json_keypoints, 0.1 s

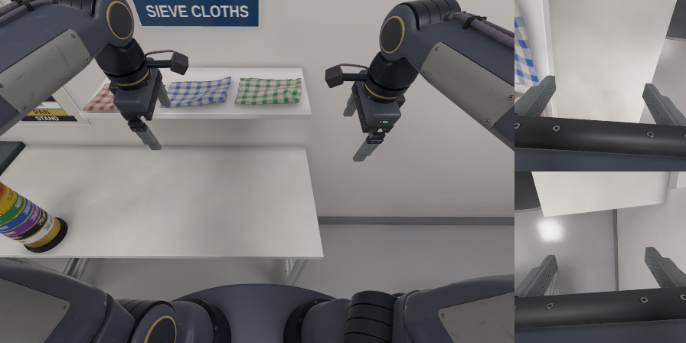R 423 -212 402, 19 0 -98, 98 0 19, 110. L 443 214 415, 20 0 -98, -98 0 -20, 110. Base. Head 0 52. Camera 47 0 748, 61 0 -79, 0 -100 0
{"right": {"points": [400.4, -211.6, 520.4, 358.8, -212.0, 390.4, 486.5, -212.0, 414.5]}, "left": {"points": [418.5, 214.2, 532.9, 379.2, 214.2, 402.2, 506.3, 214.2, 428.4]}, "base": [0.0, 0.0, 0.000], "head": [0.001, 0.909]}

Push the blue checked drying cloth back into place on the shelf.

{"right": {"points": [397.8, -213.5, 520.0, 354.9, -213.9, 390.4, 482.9, -213.9, 413.3]}, "left": {"points": [405.5, 226.2, 529.7, 363.3, 226.2, 400.0, 491.0, 226.4, 423.4]}, "base": [0.1, -0.2, 0.000]}
